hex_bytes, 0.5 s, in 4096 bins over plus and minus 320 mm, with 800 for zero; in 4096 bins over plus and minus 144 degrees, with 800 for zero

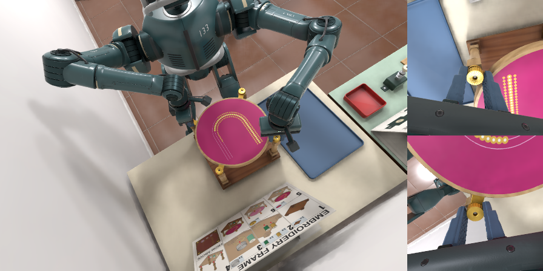R -196 782 396, 0 100 0, 14 0 -99, 25. L 95 780 305, -1 100 -1, -100 -1 -4, 25. Base. Camera 982, -17 91 38, 98 18 0

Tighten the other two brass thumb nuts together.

7FE7FE7E4800800804AA78038007E68008007FCAA8800800800
